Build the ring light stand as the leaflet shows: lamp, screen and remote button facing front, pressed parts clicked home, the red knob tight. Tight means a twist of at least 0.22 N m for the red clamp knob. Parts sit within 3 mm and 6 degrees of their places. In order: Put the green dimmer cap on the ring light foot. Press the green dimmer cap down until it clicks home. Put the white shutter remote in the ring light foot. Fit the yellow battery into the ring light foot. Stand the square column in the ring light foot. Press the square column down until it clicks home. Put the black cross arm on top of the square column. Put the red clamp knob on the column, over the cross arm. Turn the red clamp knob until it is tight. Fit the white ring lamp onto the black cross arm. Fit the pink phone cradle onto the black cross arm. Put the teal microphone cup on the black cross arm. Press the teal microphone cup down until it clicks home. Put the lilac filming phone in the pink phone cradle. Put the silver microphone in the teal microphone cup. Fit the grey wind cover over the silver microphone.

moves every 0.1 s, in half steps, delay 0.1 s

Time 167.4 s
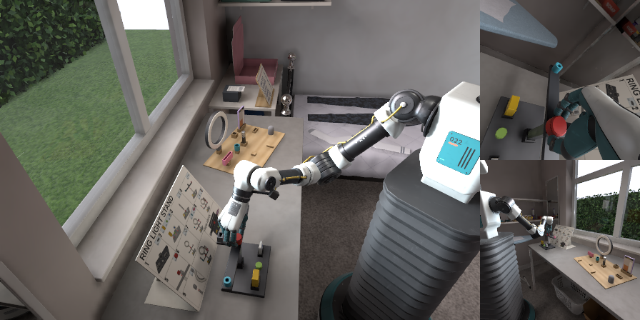C539 R491706407500600501456501410034t515522624i524571625m506571625r490540565l479539558e570680461

R501494498498472499500l500500501
hold
hold
hold
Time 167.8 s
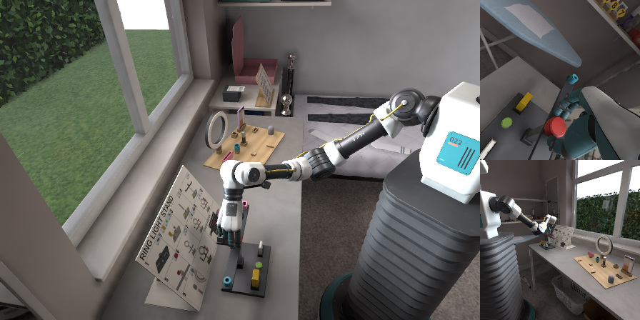C539 R491706407500600500485500401034t515522624i524571625m507571625r490540566l479539559e565674459

hold
R503496500t500504500i500496500m500496500
hold
Rt500504500
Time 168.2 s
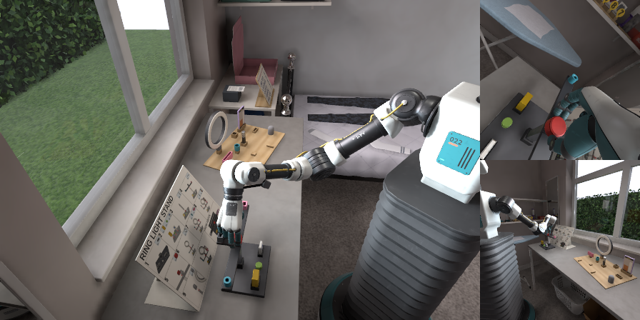C539 R491706407500600500485500401030t515523624i524568625m507569625r490540566l479539559e565674459

Rt501509498i500498499m499497499
Rt503527491i498489496m499489495r500500498l500500498
Rt505542481i497481493m499481491r500500497l501500497
R503496500500516500500i498481493m499481491
R503496500500554500500t505541481i498480493m499480492r500500497l501501497
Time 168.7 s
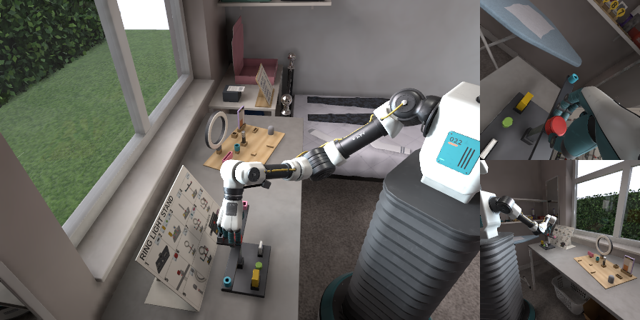C539 R491706407500600500485500401025t515526623i523566624m506567624r490540564l479539558e565674459

R504496498500588500500t504539482m500481492r500500497
R504496498500604500500t504535486i497483495m501483494l500500498
R502496497500606500500t503527490i498487496m501487495r500500497l500500498
R501496498502610501500t503520494i498492498m500491497l500500498
